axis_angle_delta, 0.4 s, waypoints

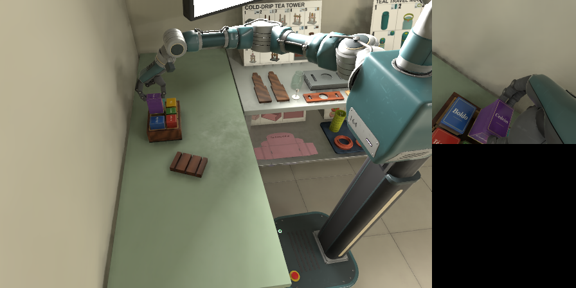R 657 -406 166, -1 0 -100, 100 -4 -1, 51, tips 16 14 124, 24 80 125, 6 80 125, -10 43 56, -22 42 51. Base. Camera 544 430 787, -10 -66 -74, -99 15 0

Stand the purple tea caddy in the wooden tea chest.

position: 0.0 0.0 -1.1; rotation: -0.30 -0.95 0.06 0.5; gripper: 3.7; thumb: 0.1 1.6 -0.2; index: 0.0 -0.8 -0.1; middle: 0.0 -0.9 -0.2; ring: 0.0 -0.1 0.0; little: 0.0 0.0 0.0
base: 0.0 0.0 0.0
